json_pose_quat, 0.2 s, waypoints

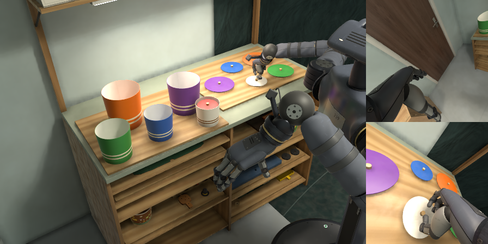R 158 -745 41, 0 0 -100, 8 -100 0, 12, tips 18 28 106, 17 66 108, 7 44 74, -10 40 66, -21 39 60. L 521 322 406, 0 0 -100, -100 0 0, 96, tips 15 12 123, 21 -106 124, 4 -106 125, -13 -107 122, -28 -104 102. Base. Camera 705 957 1056, -6 -80 -59, -99 12 -6
{"right": {"position": [0.158, -0.745, 0.041], "rotation": [0.001, -0.999, -0.041, -0.001], "gripper": 0.012, "thumb": [0.018, 0.028, 0.106], "index": [0.017, 0.066, 0.108], "middle": [0.007, 0.044, 0.074], "ring": [-0.010, 0.040, 0.066], "little": [-0.021, 0.039, 0.060]}, "left": {"position": [0.521, 0.322, 0.406], "rotation": [0.001, 0.707, -0.707, 0.000], "gripper": 0.096, "thumb": [0.015, 0.012, 0.123], "index": [0.021, -0.106, 0.124], "middle": [0.004, -0.106, 0.125], "ring": [-0.013, -0.107, 0.122], "little": [-0.028, -0.104, 0.102]}, "base": [0.000, 0.000, 0.000]}

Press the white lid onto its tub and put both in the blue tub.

{"right": {"position": [0.157, -0.744, 0.030], "rotation": [-0.001, -0.999, -0.045, -0.001], "gripper": 0.004, "thumb": [0.018, 0.033, 0.106], "index": [0.018, 0.061, 0.108], "middle": [0.007, 0.044, 0.073], "little": [-0.021, 0.039, 0.059]}, "left": {"position": [0.521, 0.322, 0.405], "rotation": [0.000, 0.707, -0.707, 0.000]}}
